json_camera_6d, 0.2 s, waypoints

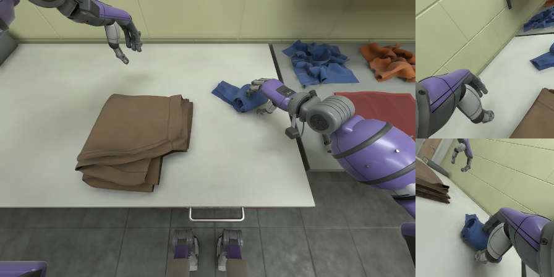R 158 -121 539, -26 8 96, -50 -86 -7, 51, tips 15 14 124, 21 79 126, 4 80 125, -12 81 122. L -218 -244 457, 0 47 88, -35 83 -44, 43, tips 15 -18 124, 21 -76 125, 4 -76 125, -13 -76 121. Base. Head 0 62. Camera 1252, 0 -47 -88
{"right": {"position": [0.158, -0.121, 0.539], "rotation": [-0.826, 0.498, -0.264, -0.500, -0.864, -0.066], "gripper": 0.051, "thumb": [0.015, 0.014, 0.124], "index": [0.021, 0.079, 0.126], "middle": [0.004, 0.080, 0.125], "ring": [-0.012, 0.081, 0.122]}, "left": {"position": [-0.218, -0.244, 0.457], "rotation": [0.938, 0.307, -0.158, -0.346, 0.830, -0.438], "gripper": 0.043, "thumb": [0.015, -0.018, 0.124], "index": [0.021, -0.076, 0.125], "middle": [0.004, -0.076, 0.125], "ring": [-0.013, -0.076, 0.121]}, "base": [0.000, 0.000, 0.000], "head": [0.002, 1.083]}

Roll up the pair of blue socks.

{"right": {"position": [0.158, -0.119, 0.542], "rotation": [-0.826, 0.498, -0.262, -0.499, -0.864, -0.070], "gripper": 0.051, "thumb": [0.015, 0.014, 0.124], "index": [0.021, 0.079, 0.126], "middle": [0.004, 0.080, 0.125], "ring": [-0.012, 0.080, 0.122]}, "left": {"position": [-0.218, -0.244, 0.456], "rotation": [0.939, 0.305, -0.158, -0.343, 0.828, -0.443], "gripper": 0.042, "thumb": [0.015, -0.018, 0.124], "index": [0.021, -0.076, 0.125], "middle": [0.004, -0.076, 0.125], "ring": [-0.013, -0.076, 0.121]}, "base": [0.000, -0.001, 0.000], "head": [0.001, 1.074]}
